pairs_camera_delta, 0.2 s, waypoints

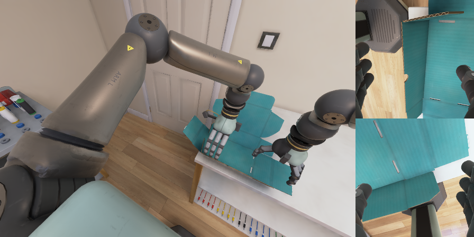R 371 181 510, 3 70 71, 69 50 -53, 118, tips 0 -68 145, 23 67 146, 0 67 147, -23 66 147. L 170 110 564, -13 83 54, 56 -38 74, 114, tips 0 66 145, 23 -65 147, 0 -65 146, -23 -65 147. Base. Head 29 43. Camera 1392, 0 -72 -69

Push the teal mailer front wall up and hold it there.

R: position x=+8 y=+26 z=-31 rotation rx=-1.0 ry=+3.3 rz=+5.3 grip=-7 thumb thumb_x=+0 thumb_y=+3 thumb_z=+0 index index_x=+0 index_y=-4 index_z=+0 middle middle_x=+0 middle_y=-5 middle_z=+0 ring ring_x=+0 ring_y=-5 ring_z=+0 | L: position x=+6 y=+38 z=+33 rotation rx=+0.0 ry=-0.2 rz=-0.4 grip=+1 thumb thumb_x=+0 thumb_y=+0 thumb_z=+0 index index_x=+0 index_y=+0 index_z=+0 middle middle_x=+0 middle_y=-1 middle_z=+0 ring ring_x=+0 ring_y=-1 ring_z=+0 | base forward=+0 left=+0 turn_left=+0.0
